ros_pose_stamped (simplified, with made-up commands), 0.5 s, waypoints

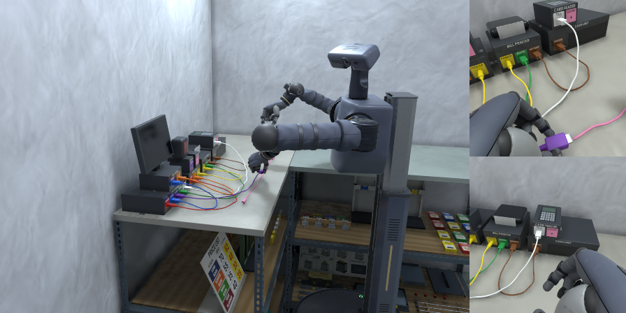R 400 -363 205, 17 48 -86, 94 -34 0, 14, tips 15 26 124, 15 67 125, 6 44 74, -10 40 66, -22 39 60. L 423 -134 44, -16 -47 -87, -95 32 0, 5, tips 15 -32 125, 16 -61 126, 6 -44 69, -10 -40 61, -21 -39 55. Base. Camera 358 1631 636, 10 -95 -29, -99 -10 0
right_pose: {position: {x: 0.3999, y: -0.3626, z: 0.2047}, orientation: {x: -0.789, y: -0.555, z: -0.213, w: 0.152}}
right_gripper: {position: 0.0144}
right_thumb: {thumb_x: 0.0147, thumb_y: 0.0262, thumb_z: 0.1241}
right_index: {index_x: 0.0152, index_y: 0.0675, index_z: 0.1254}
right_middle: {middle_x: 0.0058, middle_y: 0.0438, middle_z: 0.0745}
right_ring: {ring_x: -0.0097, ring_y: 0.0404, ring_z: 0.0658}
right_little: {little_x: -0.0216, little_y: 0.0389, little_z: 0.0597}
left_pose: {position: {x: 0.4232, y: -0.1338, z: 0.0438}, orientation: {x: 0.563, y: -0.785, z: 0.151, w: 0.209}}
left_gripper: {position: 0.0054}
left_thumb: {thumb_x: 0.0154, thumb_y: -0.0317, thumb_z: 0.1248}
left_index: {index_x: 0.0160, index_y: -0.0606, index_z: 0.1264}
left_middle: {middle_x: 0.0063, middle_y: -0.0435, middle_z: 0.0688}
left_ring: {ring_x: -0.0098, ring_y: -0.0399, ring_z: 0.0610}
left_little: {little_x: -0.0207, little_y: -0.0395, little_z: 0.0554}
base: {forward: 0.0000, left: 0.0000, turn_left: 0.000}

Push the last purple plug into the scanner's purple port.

right_pose: {position: {x: 0.4000, y: -0.3628, z: 0.2051}, orientation: {x: -0.789, y: -0.555, z: -0.214, w: 0.152}}
right_gripper: {position: 0.0141}
right_thumb: {thumb_x: 0.0147, thumb_y: 0.0263, thumb_z: 0.1241}
right_index: {index_x: 0.0151, index_y: 0.0670, index_z: 0.1253}
right_middle: {middle_x: 0.0057, middle_y: 0.0441, middle_z: 0.0747}
right_little: {little_x: -0.0216, little_y: 0.0392, little_z: 0.0590}
left_pose: {position: {x: 0.4367, y: -0.1241, z: 0.1106}, orientation: {x: 0.696, y: -0.670, z: 0.189, w: 0.175}}
left_gripper: {position: 0.0000}
left_thumb: {thumb_x: 0.0162, thumb_y: -0.0468, thumb_z: 0.1200}
left_index: {index_x: 0.0180, index_y: -0.0453, index_z: 0.1211}
left_middle: {middle_x: 0.0063, middle_y: -0.0436, middle_z: 0.0640}
left_ring: {ring_x: -0.0098, ring_y: -0.0410, ring_z: 0.0574}
left_little: {little_x: -0.0212, little_y: -0.0406, little_z: 0.0519}
base: {forward: 0.0001, left: 0.0000, turn_left: 0.000}
